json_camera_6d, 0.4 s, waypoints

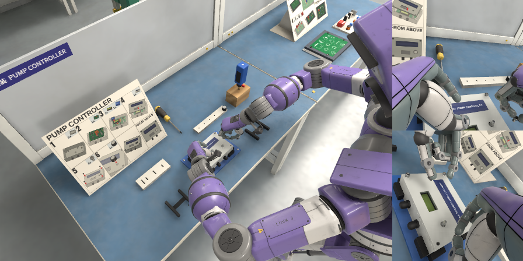R 143 35 1123, 5 60 80, -99 -10 13, 0, tips 17 35 107, 19 54 109, 7 44 67, -10 41 59. L 49 73 1065, 51 1 86, 71 56 -43, 13, tips 15 -27 124, 15 -67 125, 6 -43 75, -10 -40 66. Base. Camera 1006, -2 -60 -80
{"right": {"position": [0.143, 0.035, 1.123], "rotation": [-0.162, 0.794, -0.586, -0.986, -0.103, 0.133], "gripper": 0.000, "thumb": [0.017, 0.035, 0.107], "index": [0.019, 0.054, 0.109], "middle": [0.007, 0.044, 0.067], "ring": [-0.010, 0.041, 0.059]}, "left": {"position": [0.049, 0.073, 1.065], "rotation": [0.486, -0.828, -0.281, 0.709, 0.561, -0.428], "gripper": 0.013, "thumb": [0.015, -0.027, 0.124], "index": [0.015, -0.067, 0.125], "middle": [0.006, -0.043, 0.075], "ring": [-0.010, -0.040, 0.066]}, "base": [0.000, 0.000, 0.000]}

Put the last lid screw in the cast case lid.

{"right": {"position": [0.147, 0.056, 1.126], "rotation": [-0.172, 0.791, -0.587, -0.984, -0.107, 0.144], "gripper": 0.000, "thumb": [0.018, 0.039, 0.105], "index": [0.020, 0.050, 0.106], "middle": [0.007, 0.044, 0.067], "ring": [-0.010, 0.041, 0.060]}, "left": {"position": [0.049, 0.074, 1.065], "rotation": [0.492, -0.825, -0.278, 0.708, 0.565, -0.425], "gripper": 0.013, "thumb": [0.015, -0.026, 0.125], "index": [0.015, -0.067, 0.125], "middle": [0.006, -0.043, 0.075], "ring": [-0.010, -0.040, 0.066]}, "base": [0.000, 0.000, 0.000]}
